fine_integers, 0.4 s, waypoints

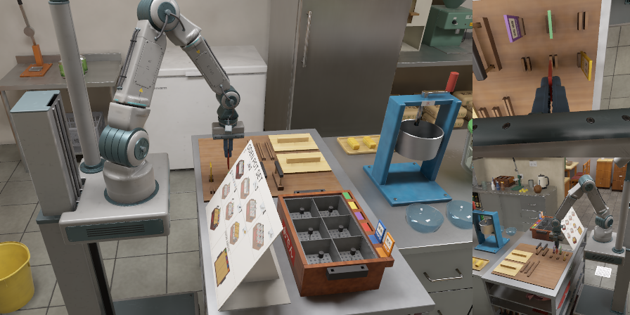R 387 211 125, 1 1 -100, -100 2 -1, 3. Base. Camera 228 -1004 859, 13 84 -52, 99 -15 1
38651,21061,12497,-21926,22378,9,287,0,0,0

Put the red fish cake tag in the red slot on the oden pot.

43084,18947,18274,-21946,22413,4,10,7,1,-2
